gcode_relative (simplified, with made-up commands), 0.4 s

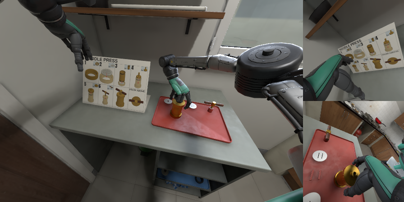R 545 -265 104, -1 2 -100, -85 -53 0, 83, tips 14 -2 125, 24 95 126, 6 96 125, -10 40 66, -22 39 59. L 589 139 317, 0 0 -100, -100 0 0, 96, tips 15 12 123, 21 -106 124, 4 -106 125, -13 -107 122, -28 -104 102. Base. Camera 162 -19 450, 76 -18 -63, -21 -98 4

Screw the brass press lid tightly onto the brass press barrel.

T1 G91 G1 X-0.1 Y-0.9 Z0.7 A-0.2 B-0.6 C46.7 S82.8
